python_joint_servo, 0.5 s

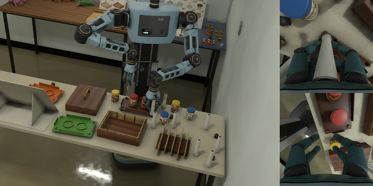R joints 83 53 -115 140 64 -75 125, 274 -149 160, 0 0 -100, 84 -55 0, 35, tips 19 -26 131, 19 25 131, -19 25 131, -19 -25 131. L joints 42 7 -71 78 -140 88 -15, 418 -19 55, 1 1 -100, 21 -98 0, 16, tips 18 16 131, 19 -16 131, -19 -6 128, -19 7 128. Torso joints 799. Base. Camera 1971 -401 1247, -81 16 -56, 13 99 9
right.servo_j([1.454, 0.921, -1.999, 2.444, 1.110, -1.303, 2.182])
right.gripper.move(0.035)
right.move_thumb(0.019, -0.026, 0.131)
right.move_index(0.019, 0.025, 0.131)
right.move_middle(-0.019, 0.025, 0.131)
right.move_ring(-0.019, -0.025, 0.131)
left.servo_j([0.726, 0.122, -1.240, 1.358, -2.438, 1.540, -0.259])
left.gripper.move(0.016)
left.move_thumb(0.018, 0.016, 0.131)
left.move_index(0.019, -0.016, 0.131)
left.move_middle(-0.019, -0.006, 0.128)
left.move_ring(-0.019, 0.007, 0.128)
torso.move(0.799)
base.move(0.000, 0.000, 0.000)

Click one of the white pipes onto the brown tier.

right.servo_j([1.452, 0.920, -2.000, 2.446, 1.106, -1.303, 2.185])
right.move_ring(-0.019, -0.025, 0.132)
left.servo_j([0.729, 0.127, -1.235, 1.374, -2.432, 1.551, -0.255])
left.gripper.move(0.001)
left.move_thumb(0.018, 0.008, 0.128)
left.move_index(0.019, -0.003, 0.126)
left.move_middle(-0.019, -0.003, 0.127)
left.move_ring(-0.019, 0.004, 0.127)
